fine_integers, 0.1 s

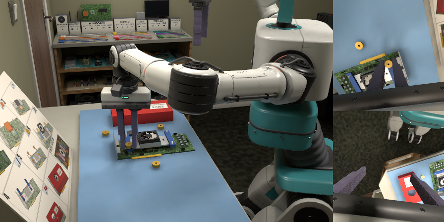R 339 -155 1126, 0 0 -100, 0 100 0, 128. L 463 270 905, 0 0 -100, 96 27 0, 21. Base. Camera 137 1061 1393, 24 -88 -41, -97 -26 0
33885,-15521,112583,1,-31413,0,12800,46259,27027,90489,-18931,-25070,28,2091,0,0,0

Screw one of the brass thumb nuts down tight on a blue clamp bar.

33887,-15532,112578,0,-31412,-3,12800,46217,27016,90465,-18885,-25083,44,1226,-13,0,3
